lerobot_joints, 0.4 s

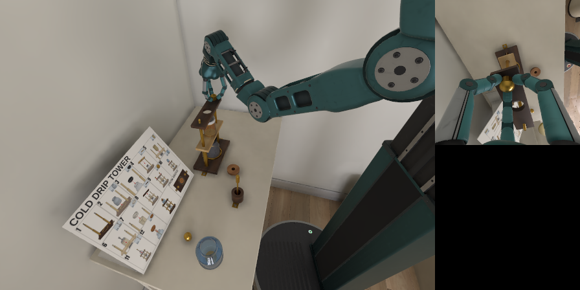R joints 49 47 79 -9 -86 -169, 441 -446 1015, 0 0 -100, -45 89 0, 24, tips 0 -21 153, 17 10 153, -18 11 154. Torso joints 698. Base. Camera 351 324 1474, 9 -71 -70, -100 -5 -7
{"j1.pos": 49.2, "j2.pos": 46.5, "j3.pos": 78.9, "j4.pos": -9.0, "j5.pos": -86.4, "j6.pos": -168.5, "grip.pos": 16, "thumb_x.pos": 0.0, "thumb_y.pos": -20.9, "thumb_z.pos": 153.0, "index_x.pos": 16.9, "index_y.pos": 9.8, "index_z.pos": 152.8, "middle_x.pos": -18.2, "middle_y.pos": 10.5, "middle_z.pos": 153.5, "t1.pos": 698.0, "forward.pos": 0.0, "left.pos": 0.0, "turn_left.pos": 0.0}

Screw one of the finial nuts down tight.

{"j1.pos": 44.8, "j2.pos": 52.7, "j3.pos": 65.5, "j4.pos": -35.0, "j5.pos": -96.7, "j6.pos": -127.2, "grip.pos": 5, "thumb_x.pos": 0.0, "thumb_y.pos": -9.7, "thumb_z.pos": 148.0, "index_x.pos": 3.2, "index_y.pos": 2.1, "index_z.pos": 145.6, "middle_x.pos": -3.1, "middle_y.pos": 1.9, "middle_z.pos": 145.1, "t1.pos": 698.0, "forward.pos": 0.0, "left.pos": 0.0, "turn_left.pos": 0.0}
